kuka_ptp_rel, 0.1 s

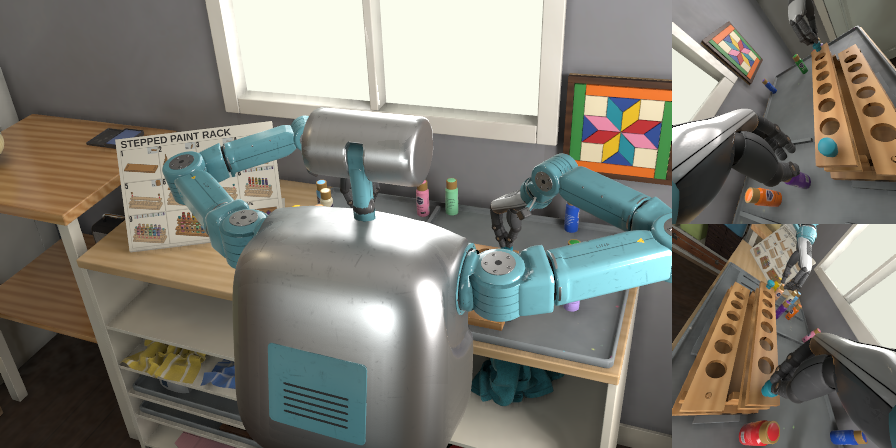R joints 113 65 -90 126 96 -56 2, 458 -170 165, 0 0 -100, 50 87 0, 0, tips 15 41 124, 23 50 125, 6 49 124. L joints 106 61 -82 115 97 -61 -3, 509 190 169, -1 -1 -100, -55 83 0, 15, tips 15 -32 125, 25 -62 126, 6 -62 125. Torso joints 178. Base. Camera -887 -479 1082, 75 40 -53, 41 -91 -10

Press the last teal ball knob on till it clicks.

R: PTP_REL {A1 0.69, A2 -0.22, A3 0.44, A4 -0.25, A5 0.88, A6 -0.71, A7 0.04}
R: SET_thumb({thumb_x 0.0, thumb_y 0.1, thumb_z -1.0})
L: PTP_REL {A1 0.02, A2 -1.51, A3 -1.48, A4 -5.05, A5 0.76, A6 1.00, A7 -2.73}
L: GRIP(38.0)
L: SET_index({index_x -1.2, index_y -4.7, index_z -1.2})
SET_torso({t1 1.2})
